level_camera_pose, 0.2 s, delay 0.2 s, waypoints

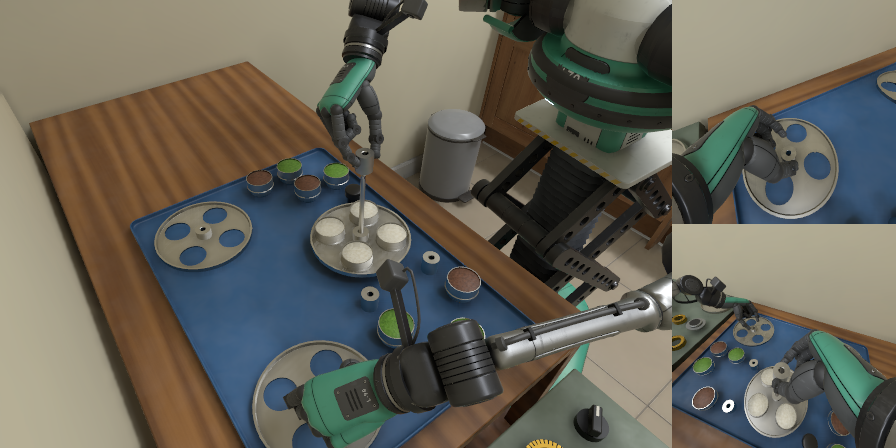R 39 385 548, 31 87 -39, -80 1 -60, 12, tips 15 28 124, 15 64 125, 7 45 63, -10 42 56, -22 42 51. L -26 540 262, -22 86 46, 90 -1 45, 26, tips 15 -18 124, 15 -75 125, 6 -43 74, -10 -40 66, -22 -39 60. Camera 1410, -1 69 72, 100 1 0
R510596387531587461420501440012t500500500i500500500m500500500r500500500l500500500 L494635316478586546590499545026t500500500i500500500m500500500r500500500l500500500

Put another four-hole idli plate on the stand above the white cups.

R510596387531587461420501440000t501515495i502486495m500500501 L493635316478586546590499544026t500501500m500499500
